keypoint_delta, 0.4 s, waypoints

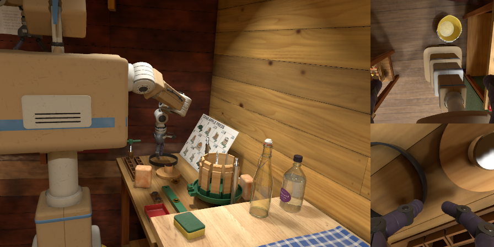R -105 595 1542, 0 99 17, -21 17 -96, 23, tips 0 -20 146, 0 20 146. L -659 105 1306, 0 100 0, 94 0 33, 126, tips 0 75 146, 0 -74 147. Base. Camera 1476, 2 25 97, 100 -6 0

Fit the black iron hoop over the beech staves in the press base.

R499526522503496512509501502t500500500i500500500 L501500500499500499499500499 B500500500
